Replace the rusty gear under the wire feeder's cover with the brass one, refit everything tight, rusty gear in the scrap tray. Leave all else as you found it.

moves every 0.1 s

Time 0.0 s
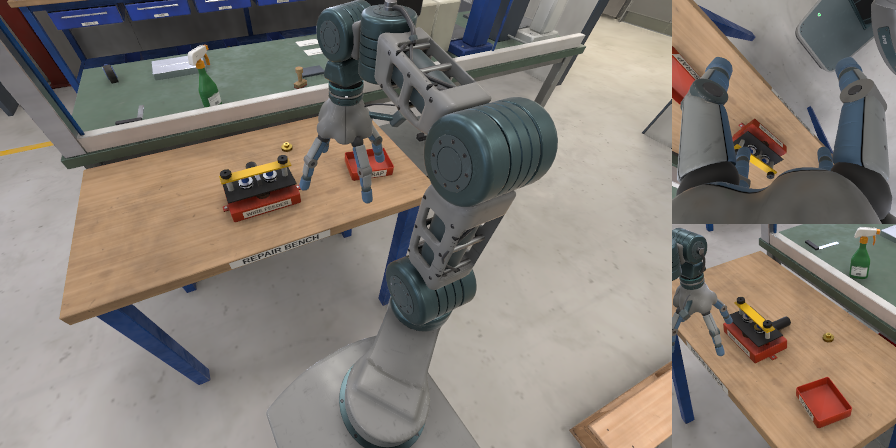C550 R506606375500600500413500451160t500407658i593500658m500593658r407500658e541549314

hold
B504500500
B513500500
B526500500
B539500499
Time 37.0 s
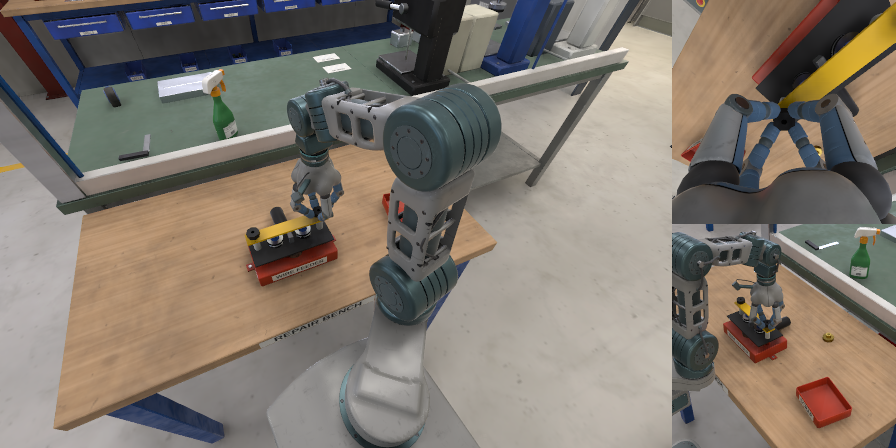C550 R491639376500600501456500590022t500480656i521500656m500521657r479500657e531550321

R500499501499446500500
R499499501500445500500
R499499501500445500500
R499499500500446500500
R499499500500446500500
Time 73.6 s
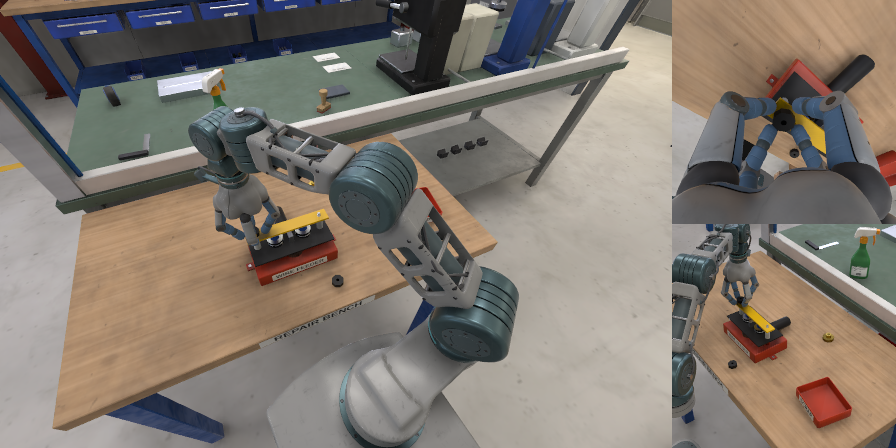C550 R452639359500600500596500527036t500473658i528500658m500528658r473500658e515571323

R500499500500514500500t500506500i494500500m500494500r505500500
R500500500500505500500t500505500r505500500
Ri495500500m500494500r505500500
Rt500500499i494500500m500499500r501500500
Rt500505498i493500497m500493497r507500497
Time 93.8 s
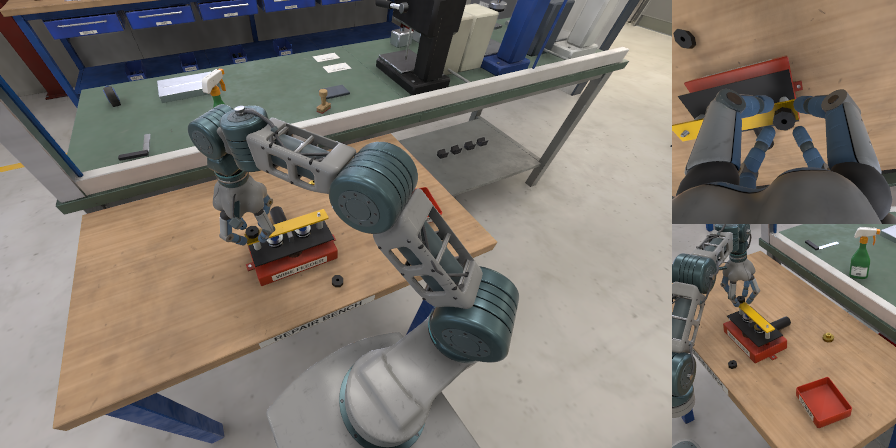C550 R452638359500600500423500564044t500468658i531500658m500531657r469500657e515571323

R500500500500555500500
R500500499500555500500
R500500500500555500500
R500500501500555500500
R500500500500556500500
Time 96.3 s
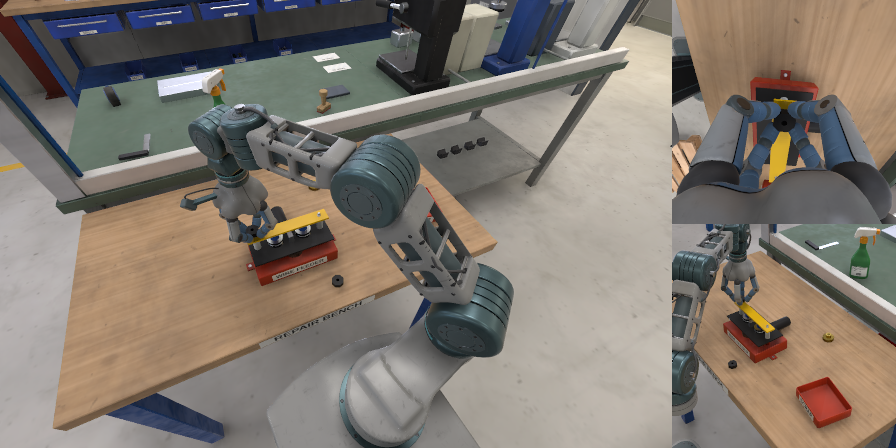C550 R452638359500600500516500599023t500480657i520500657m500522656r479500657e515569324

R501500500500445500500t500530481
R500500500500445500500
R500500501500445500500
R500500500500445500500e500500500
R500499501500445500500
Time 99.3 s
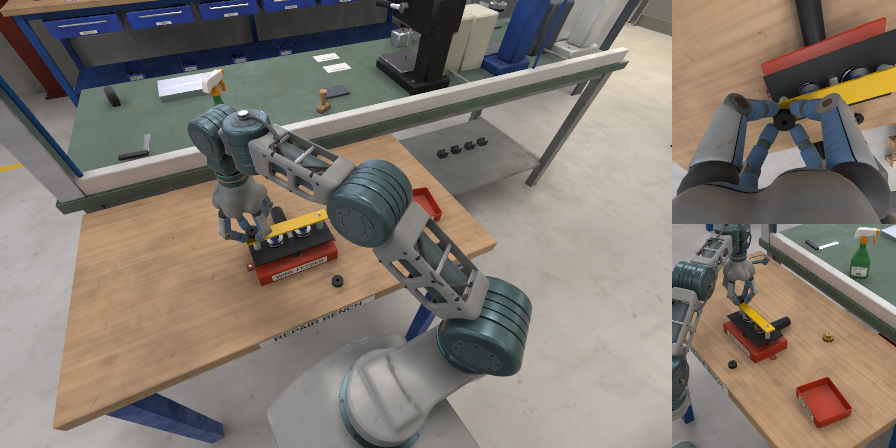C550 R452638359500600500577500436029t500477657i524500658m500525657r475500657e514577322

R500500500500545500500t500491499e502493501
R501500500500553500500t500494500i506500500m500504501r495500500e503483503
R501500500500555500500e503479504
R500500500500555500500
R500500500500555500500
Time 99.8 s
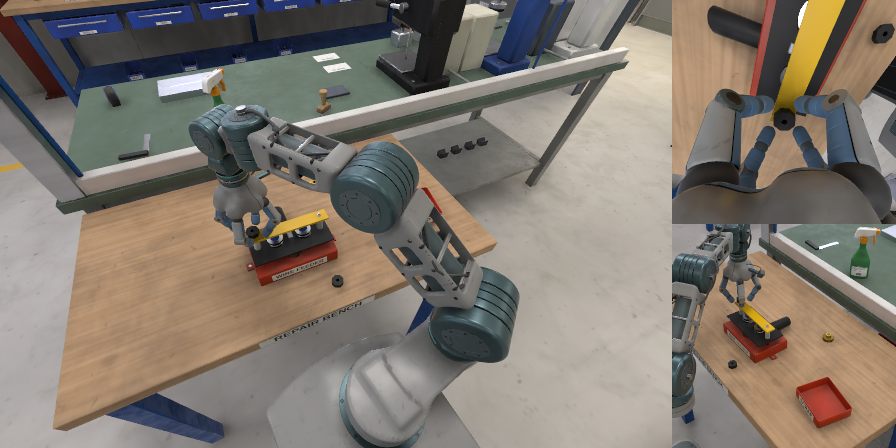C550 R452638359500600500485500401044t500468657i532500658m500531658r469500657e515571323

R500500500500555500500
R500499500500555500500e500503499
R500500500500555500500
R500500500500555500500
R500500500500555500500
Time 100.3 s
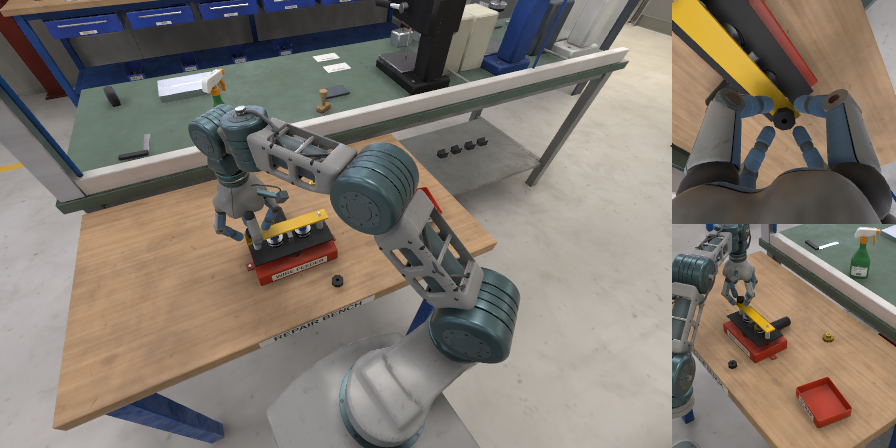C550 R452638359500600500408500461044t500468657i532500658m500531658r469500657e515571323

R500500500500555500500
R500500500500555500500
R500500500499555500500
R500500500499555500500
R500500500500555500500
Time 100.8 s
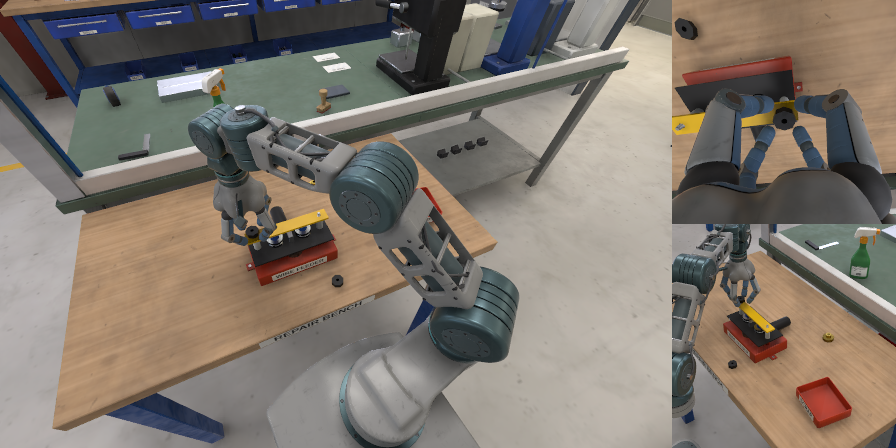C550 R452638359500600500413500549044t500468657i532500658m500531658r469500657e515571323

R500500500500555500500e501502499
R500500500500555500500
R500500500500555500500
R500500500500555500500
R500500500500556500500
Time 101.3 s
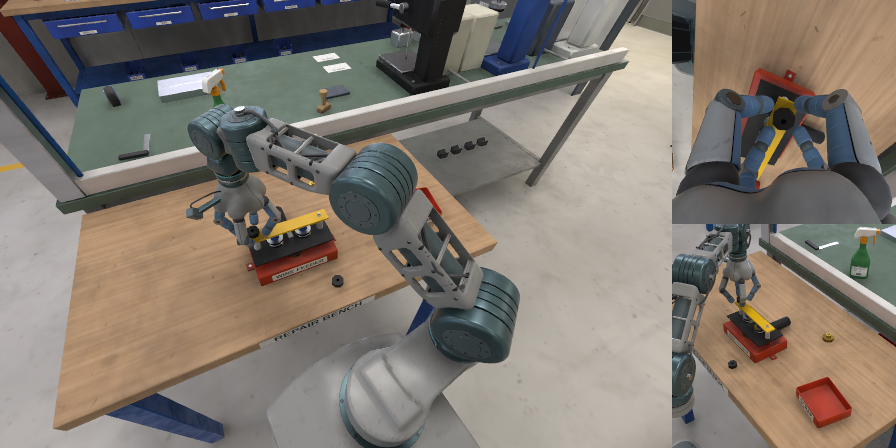C550 R452638359500600500495500600044t500468657i532500658m500531658r469500657e515571323

R500500500500556500500
R500500500500555500500
R500500500500555500500t500503500i496500500m500496500r503500500
R500500500500555500500t500504500i494500500m500495500r504500500e502502499
R500500500500554500500t500504500m500495500
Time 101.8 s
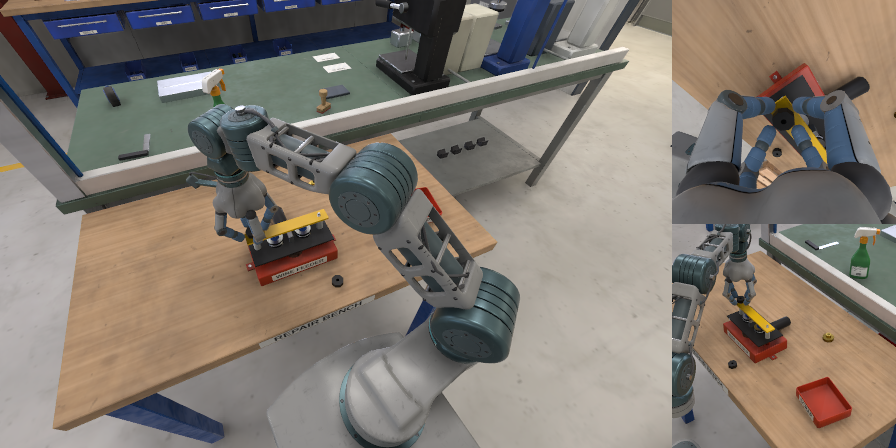C550 R452638359500600500588500547038t500471657i528500658m500528658r471500657e515571323

R500500500500540500500t500505500i494500500m500495500r504500500
R500499500501522500500t500504500i494500500m500495500r504500500
R500500500500509500500t500505500i494500500m500495500r504500500
R500500500500502500500t500505500i494500500m500495500r504500500
Rt500500501i499500499m500499499r504500500
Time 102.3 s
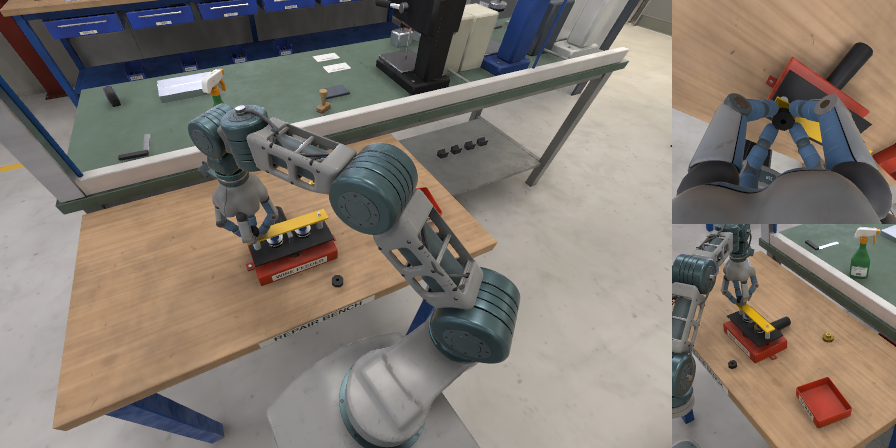C550 R452638359500600500598500519028t500477658i523500659m500524659r475500658e515571323

Rt500509496i485500493m500485493r514500494
Rt500520488i468500480m500468480r530500482
R500500500500494500500t500527483i459500471m500459472r539500473
R500500500500485500500t500521488i466500478m500466479r532500480
R500500500500471500500t500519489i467500479m500467479r530500481
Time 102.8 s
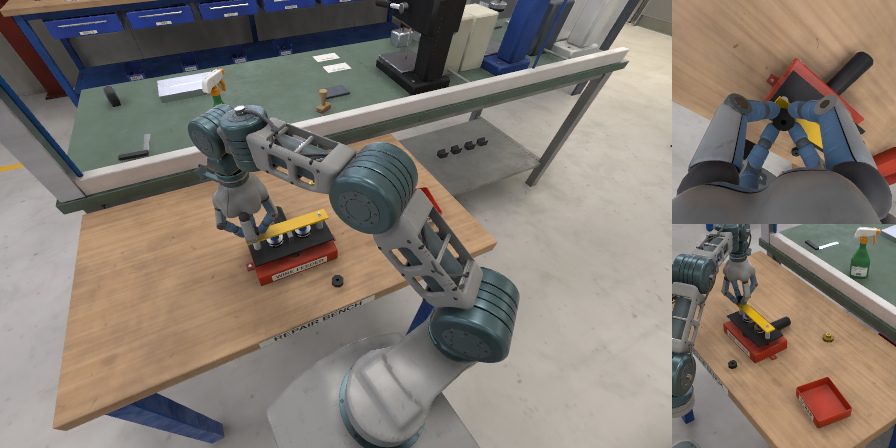C550 R452638359500600500596500529023t500479656i520500657m500522657r478500656e515571323

R500500500500457500500t500522487i463500475m500463475r534500477
R500499500500450500500t500525485i460500471m500460471r538500473
R500499500500448500500t500527483i457500466m500457467r541500469
R500500500500448500500
R500500500500448500500e500500500
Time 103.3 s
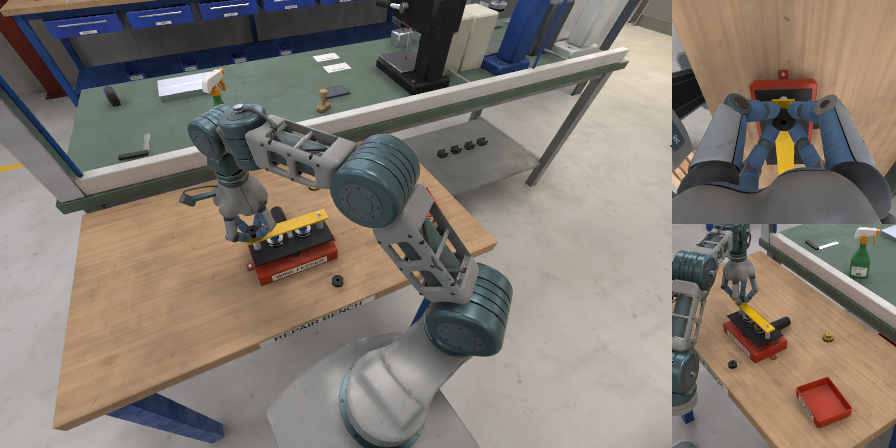C550 R452638359500600500530500596023t500479656i520500657m500521657r478500656e515568324

R500500500500448500500i457500467m500457467
R500500500500448500500
R500499500500448500500
R501499500500448500500e500500500
R501499500500448500500
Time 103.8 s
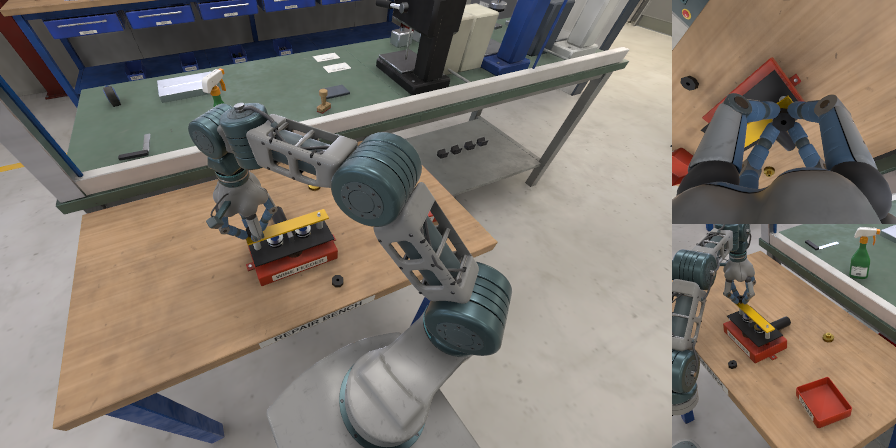C550 R452638359500600500439500579023t500479656i520500657m500521657r478500656e515568324

R500499500500448500500
R500499500500448499500
R500498500500449499500e499500500
R500498500500462500500
R500499500500479500500
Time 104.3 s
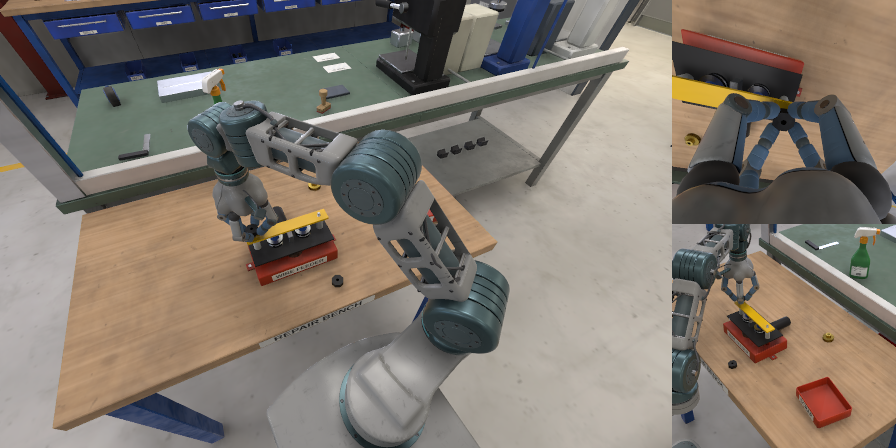C550 R452637359500600500401500512023t500479656i520500657m500521657r478500656e515567324

R500500500500491500500
R500500500t500526484i458500468m500458468r540500470
Rt500521489i465500476m500464476r534500478
Rt500518490i468500479m500467479r530500481
hold
R501494498
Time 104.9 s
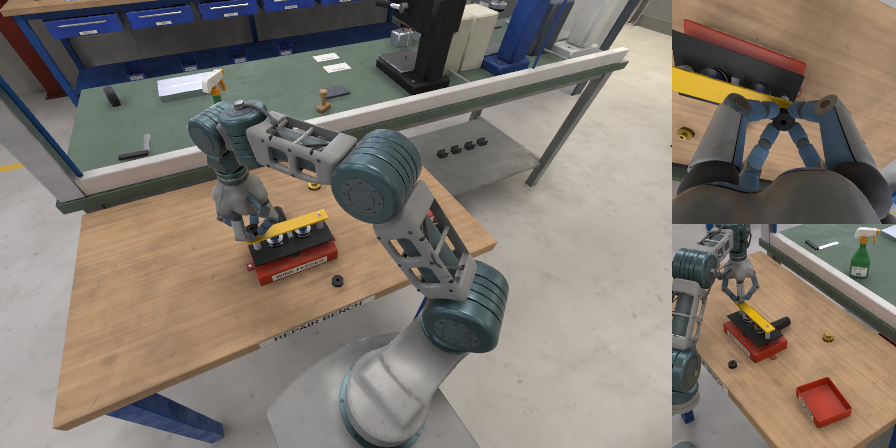C550 R452637359500600500400500504024t500479656i520500657m500521657r478500656e515567324

R503488494
R508487483500501500500
R515489471500502500500
R522493460500503500500
R524495455500503500500t500522488i464501475m500463475r535501477
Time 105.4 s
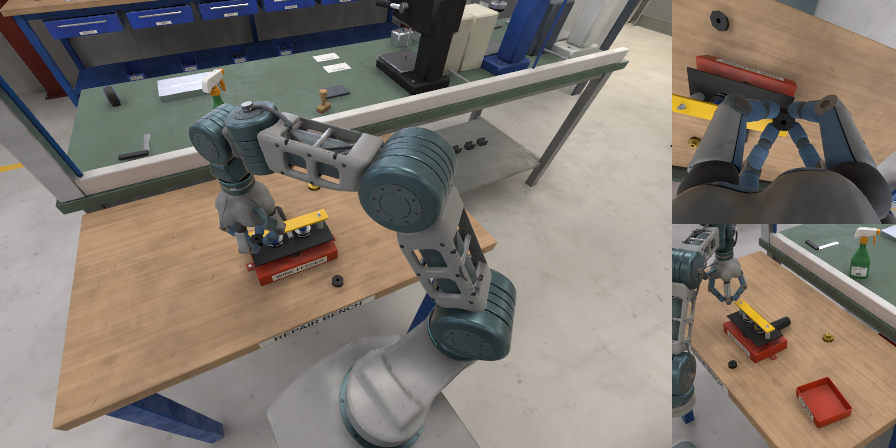C550 R460631345500600500400500508024t500479656i520500657m500521657r478500656e523561316

R522498458500503499500t500524486i460500471m500460471r538501473e528479478
R518501465499503499500t500527484i457500467m500457467r542500469e523482487
R513508476499503499500e516489494
R509515483499503500500e509494498
R506525489499503500500t500523487i461501473m500461473r537501474e502496502
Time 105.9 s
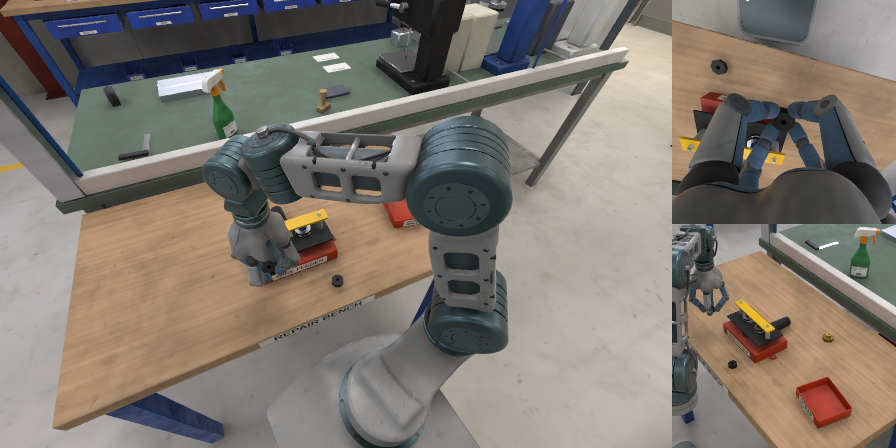C550 R467636331500600500401500513023t500479656i520500657m500521657r478500656e534553309

R504535492499503500500t500520490i466501478m500466478r533501479e496498505
R503545494500503500500t500523487i462501473m500462473r536501474e490500507
R503551496500503500500t500526485i459501469m500458469r540501470e483503509
R502550498500503500500t500527484i457501467m500457467r542501469e480505509
R501544499500503500500
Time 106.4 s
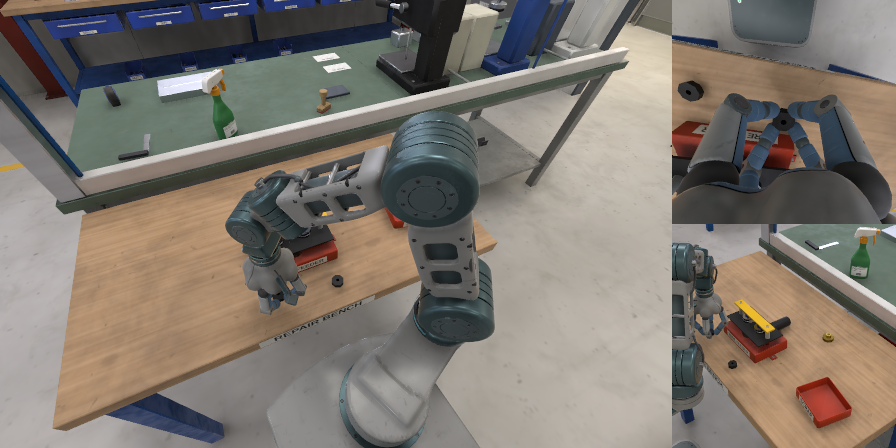C550 R469660328500600500402500519023t500479656i520500657m500521657r478500656e528554312

R500532499
R500520500t500523486i462500473m500462473r537500474
R501510500t500510495i482500491m500482491r517500491
Rt500499500i501500500m500501500r499500500
R500500500t500497500i503500500m500503500r497500500
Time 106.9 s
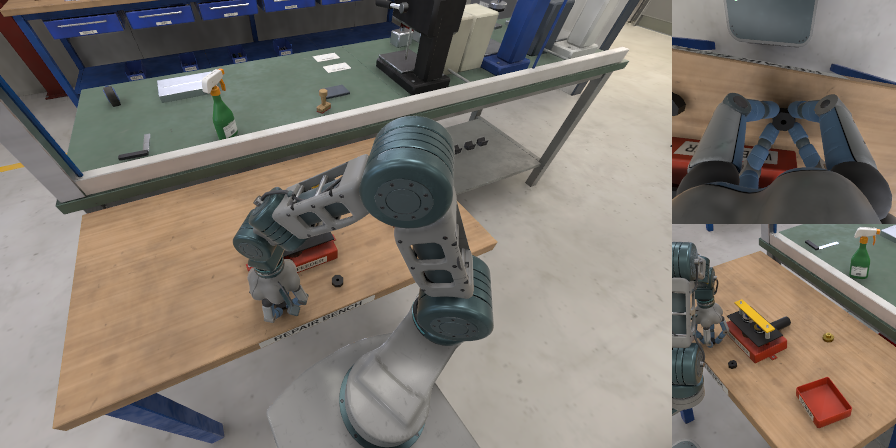C550 R469668328500600500402500520027t500477656i522500657m500523657r476500657e522556314

Rt500496500i504500500m500504500r496500500
Rt500492500i509500499m500508499r493500500
Rt500492501i509500500m500508500r492500501
Rt500495501i506500500m500505500r495500501
hold
hold
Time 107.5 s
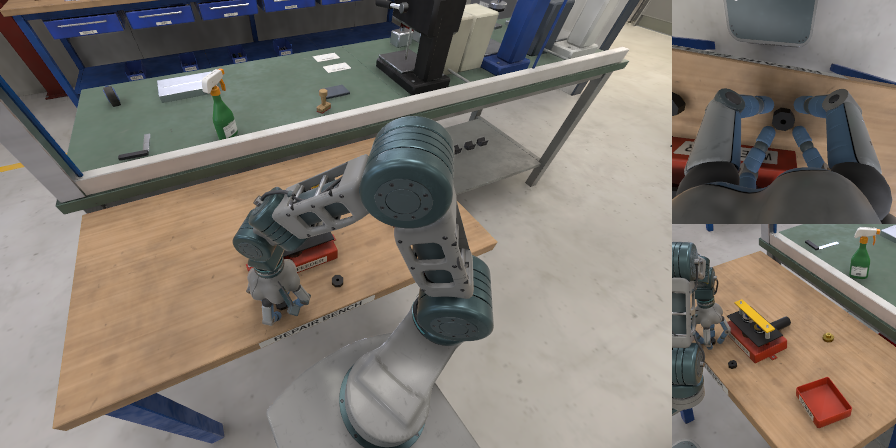C550 R469668328500600500402500520043t500468657i531500657m500531657r468500657e522556314

R500489500
R500476500500501500500t500493500i507500500m500507500r493500500
R500462501500502500500t500487500i513500500m500513500r488500500
R500453502500502500500
R500451503500503500500
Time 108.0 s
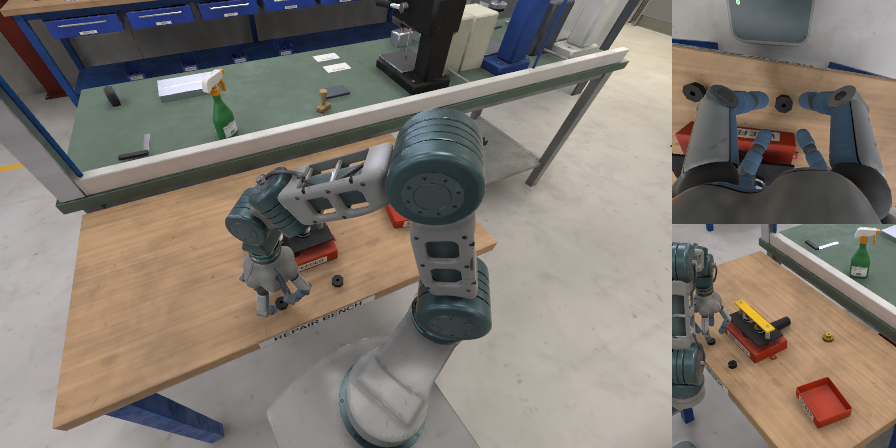C550 R469653329500600500402500522064t500458657i541500657m500541657r459500658e530553312

R500454506500503500500
R500462509500503499500
R500471511500503499500r499500500
R501480514500503499500
R502488519500503500500
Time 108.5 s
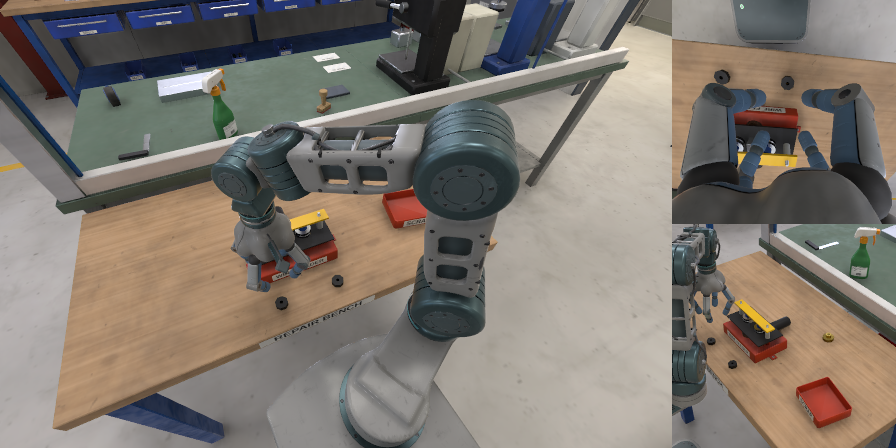C550 R469636333500600500404500527069t500456657i544500657m500544657r456500658e536551312

R502495530500503500500
R502499540500503500500
R503501548500504500500
R504503550500504500500
R503505548501503500500
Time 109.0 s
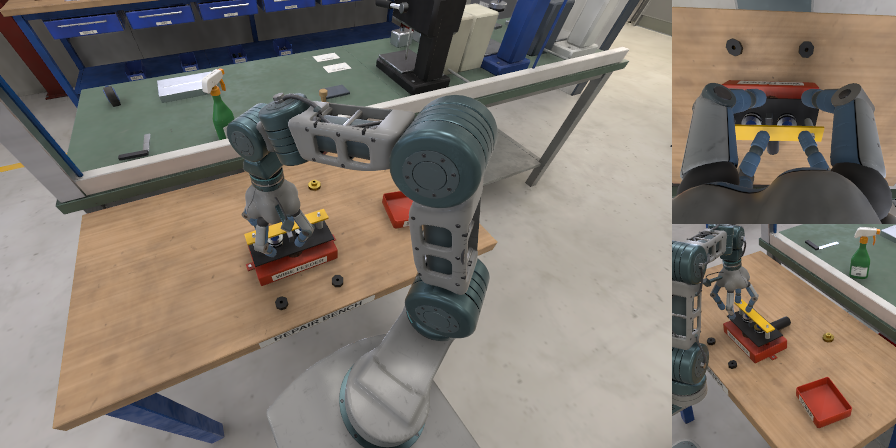C550 R471634355500600499406500533069t500456657i544500657m500544657r456500658e531553319

R502508542501502500500e487510517
R502512527e491509513
R502516514501501500500e494508507
R500517505e496505503
R499515501e497501502
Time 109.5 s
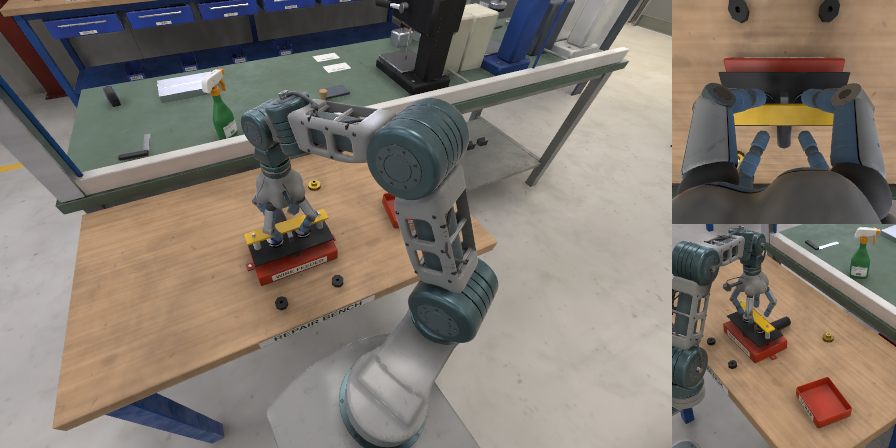C550 R471641368500600500407500536069t500456657i544500657m500544657r456500658e526557325

R500509499e498499501
Re499501500
hold
Rt500504500i495500500m500496500r505500500
hold
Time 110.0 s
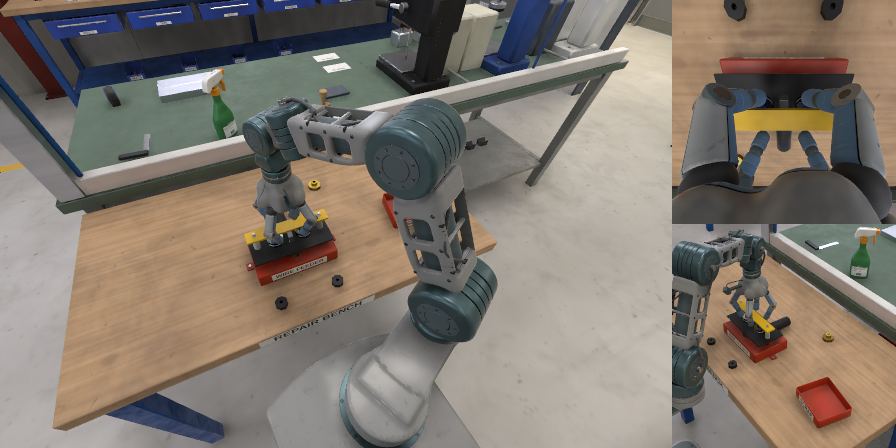C550 R471643368500600500407500536068t500456657i544500657m500543657r456500658e526557325

Rm500496500r505500500
Rt500504500i496500500m500496500r505500500
Rt500504500i496500500m500496500r505500500
Ri496500500m500496500r505500500
Rt500504500i496500500m500496500r505500500
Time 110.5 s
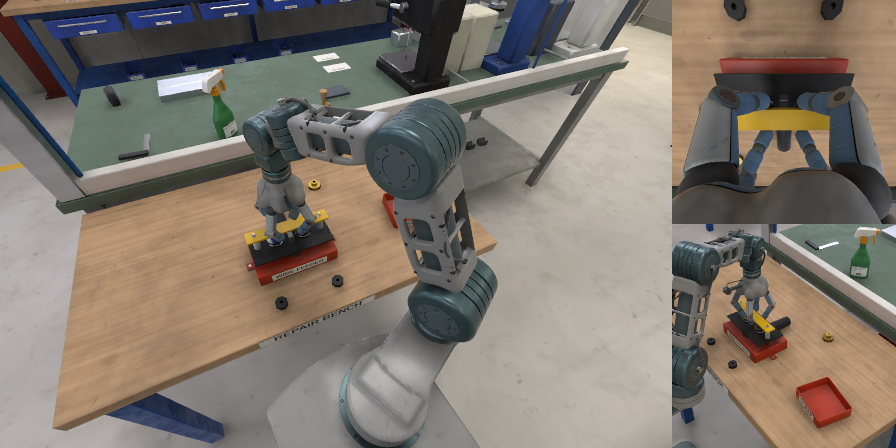C550 R471643368500600500407500536056t500462657i537500657m500538657r464500658e526557325

Rt500504500i496500500m500496500r505500500
Rt500499500i501500500m500496500r500500499
Rt500501500i496500499m500497499r505500498
Rt500505498i490500497m500492497r511500496
Rt500510497i484500495m500487495r516500495
Ri484500494m500486495r516500494
Rr515500495
hold
Rt500508497i486500495
hold
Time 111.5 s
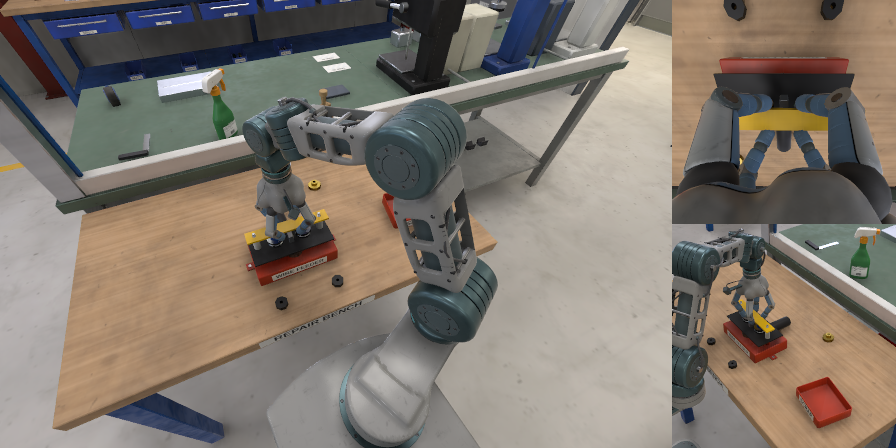C550 R471643368500600500407500536049t500466656i534500657m500533657r467500657e526557325

R500499500
R500493500
R500487500
R500482499
R502481497
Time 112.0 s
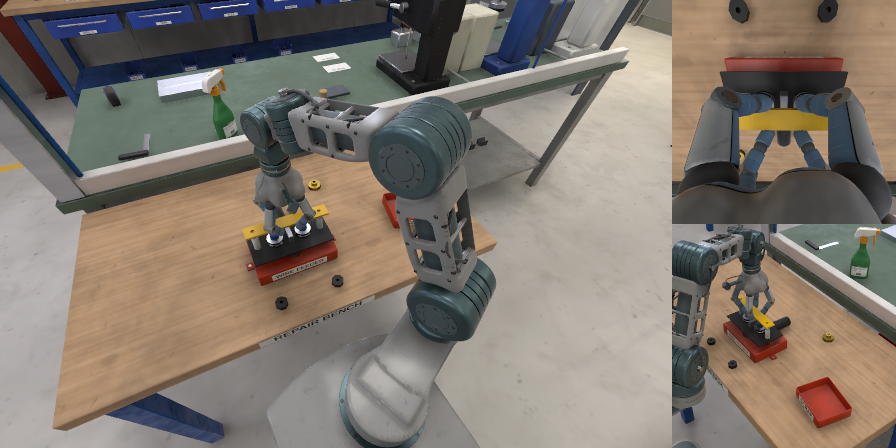C550 R472637367500600500407500536049t500466656i534500657m500533657r467500657e527556325

R506484488
R510488476
R516493463
R520497455
R521500455
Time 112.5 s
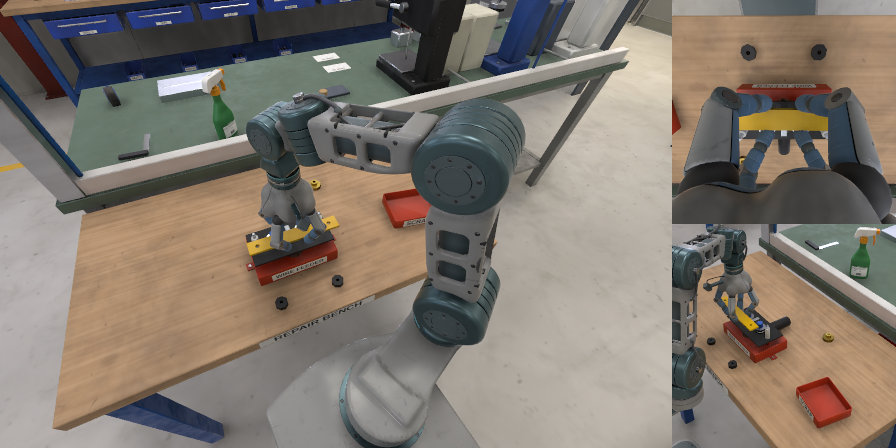C550 R479633351500600501407499536049t500466656i534500657m500533657r467500657e537552315

R518501460
R513505469
R509512478
R506522486
R505531490
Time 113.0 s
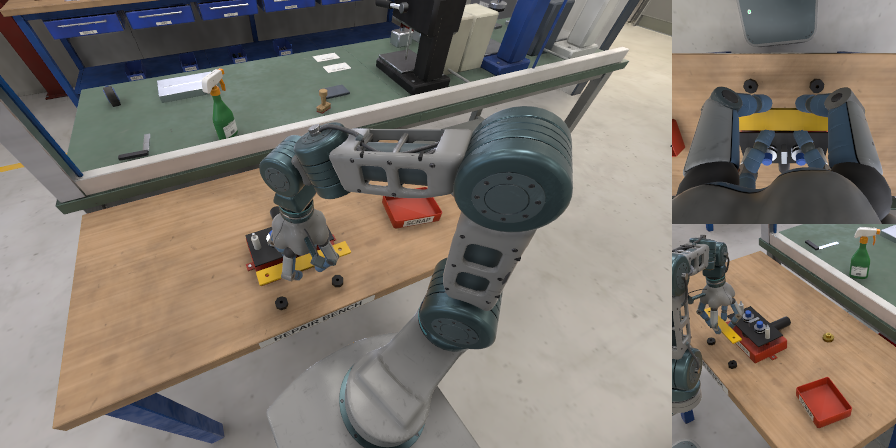C550 R485640338500600501407500536049t500466656i534500657m500533657r467500657e546550307

R503540493
R502546495e483505504
R501546497e480507505
R502541498
R501529500
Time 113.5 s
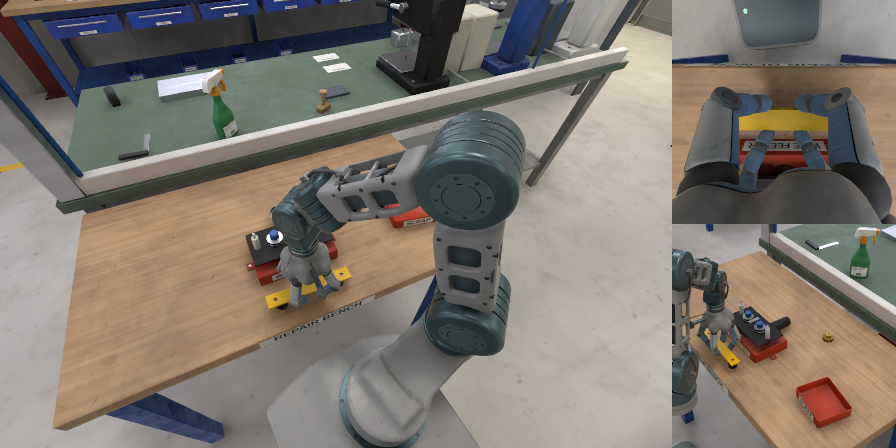C550 R486663336500600500407500536049t500466656i534500657m500533657r467500657e537553310

R500518501t500506498i489499496m500490497r511499496
R500508500t500502499i496500499m500497499r504500499
Rt500499500i501500500m500501500r499500500
Rt500497500i503500500m500503500r497500500
Rt500495500i505500500m500505500r495500500
Rt500491501i509500500m500509500r489500500
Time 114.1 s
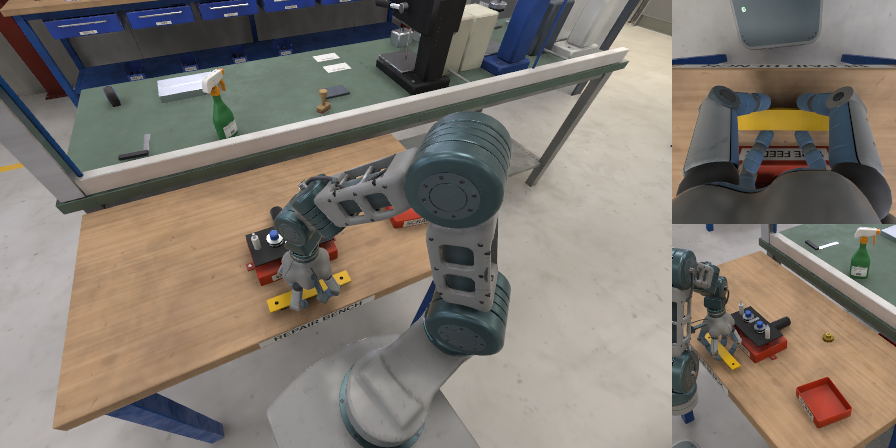C550 R486666336500600500407500536055t500462656i537500657m500536657r464500657e535554312

Rt500491501i510500500m500510500r489500500
Rt500496501i505500500m500506501r493500500
Rr498500500
hold
Rr501500500
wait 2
R500489500
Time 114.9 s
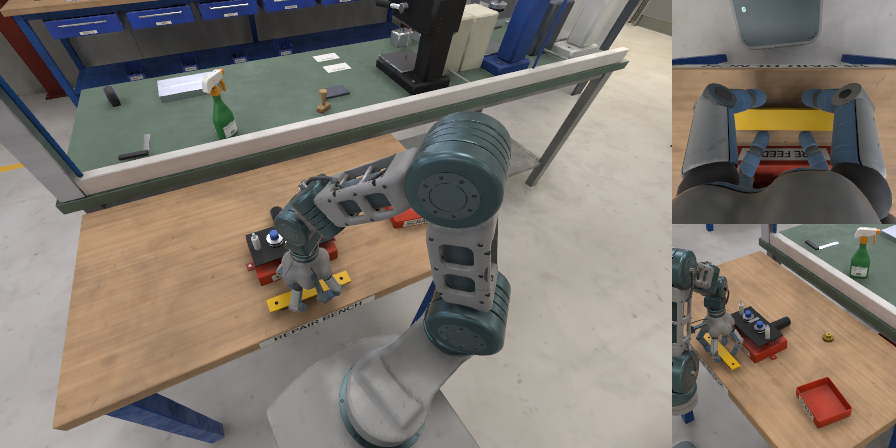C550 R486666336500600500407500536070t500456658i545500657m500545658r456500657e535554312

R500476500
R499466501
R497463502
R495465504
R493468505t500506500i495500500m500493500r506500500
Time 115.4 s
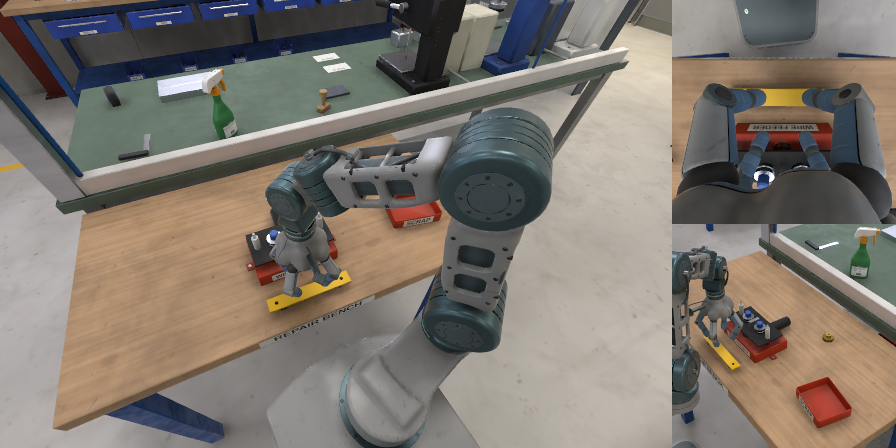C550 R484648337500600500407499536070t500456658i545500657m500545658r456500657e542551308

R490472507t500512500i489500500m500487500r512500500
R487476509t500512500i489500500m500487500r512500500
R484481511t500512500i488500500m500487500r512500500
R482484512i488500500m500494500r511500500
R479488514t500505500i494500500m500494500r505500500
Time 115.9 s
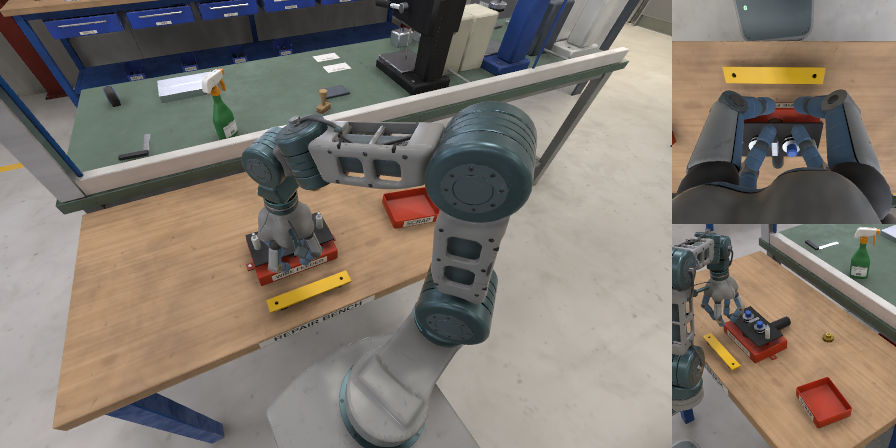C550 R477637342500600500407500536038t500472658i528500657m500529658r472500658e540551311

R476491517t500504500i495500500m500495500r505500500
R471496521t500502499i498500499m500496499r503500499
R466499524t500506498i492500497m500492497r508500497
R462502526t500502499i498500499m500497499r502500499
R462505526t500505499i493500498m500492497r507500498e463515521
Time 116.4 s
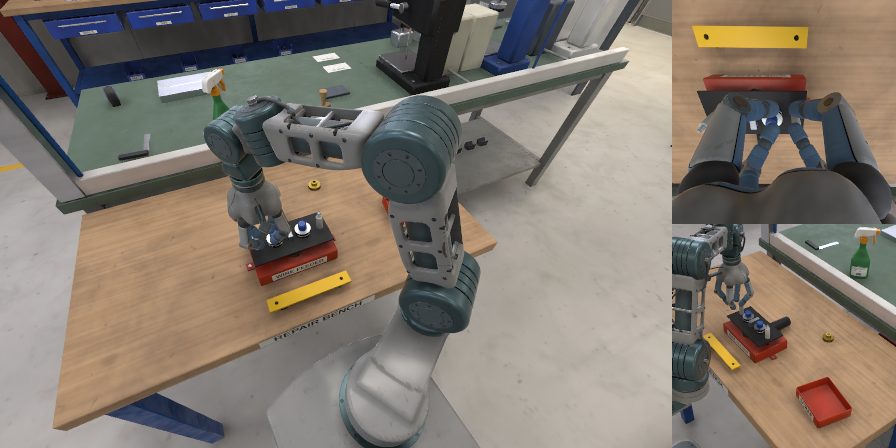C550 R461635353500600500407500536025t500477656i523500656m500522656r478500656e524554321

R471510520t500507497i490500496m500489495r510500496
R482514513t500499500i501500500m500499500r500500501
R491520506t500496502i505500503m500507503r494500503
R497526502t500494503
R501524500
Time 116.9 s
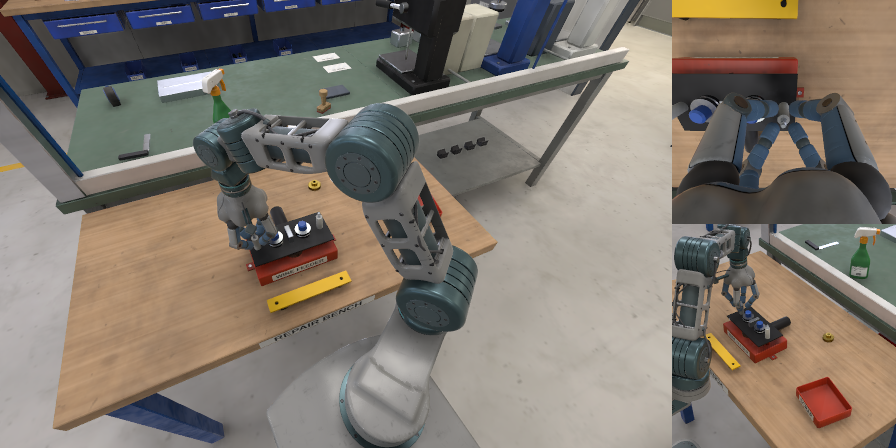C550 R452646359500600500407500536027t500476657i523500657m500523657r477500657e513560327

R501517500
R500509500r499500500
hold
hold
Rt500505500i495500500m500495500r505500500
hold
